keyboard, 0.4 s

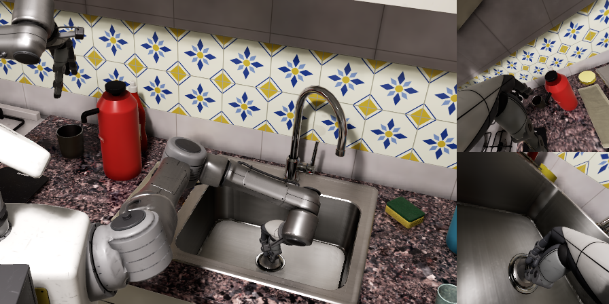R 153 1112 1152, 1 100 8, -36 -7 93, 12, tips 16 34 134, 25 61 136, 7 64 136, -11 56 132. L -367 605 1194, 0 100 0, 5 0 -100, 104, tips 9 10 133, 25 -112 135, 7 -113 135, -11 -113 131. Camera 1143, 2 55 83, 100 -3 0

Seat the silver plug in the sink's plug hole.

R> r2 z4 thumb -1 -12 2 index 1 7 1 middle 1 5 1 ring 0 2 0
